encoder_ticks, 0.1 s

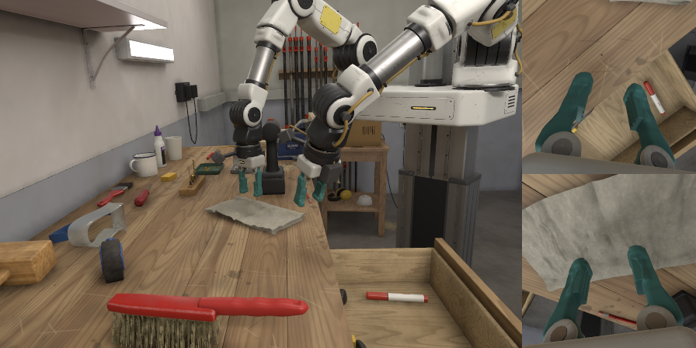R joints 5 55 1 99 -2 26 -7, 471 -208 953, -1 0 -100, 7 -100 0, 36. L joints 23 70 46 83 -31 44 -75, 520 38 999, -6 -37 -93, -99 13 1, 32. Torso joints 836. Camera 1056 519 1238, -63 -73 -25, -75 66 -5
2102,2672,2058,3175,2029,2347,1968,36,2307,2845,2570,2989,1693,2547,1195,32,836

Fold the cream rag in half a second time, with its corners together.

2103,2696,2058,3162,2028,2336,1967,36,2305,2845,2569,2988,1693,2548,1195,32,836
